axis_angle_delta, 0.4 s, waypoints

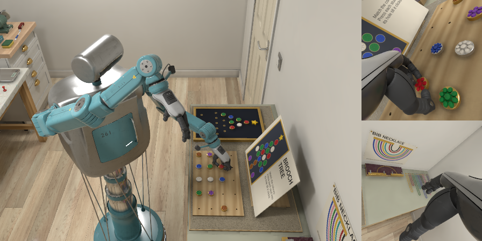R 505 56 621, 0 0 -100, 100 0 0, 96, tips 15 -12 123, 21 106 124, 4 106 125. L 359 438 13, 0 0 -100, -96 -26 0, 16, tips 17 -24 106, 17 -66 107, 7 -43 74. Base. Camera 1201 -436 1386, -61 45 -65, 61 79 -3

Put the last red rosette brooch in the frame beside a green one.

right position: 0.0 0.0 0.0
left position: -0.2 -0.1 0.4; rotation: -0.12 0.98 -0.14 0.2; gripper: 0.0; thumb: 0.1 -0.6 -0.1; index: 0.1 0.6 -0.1; middle: 0.0 0.0 -0.5
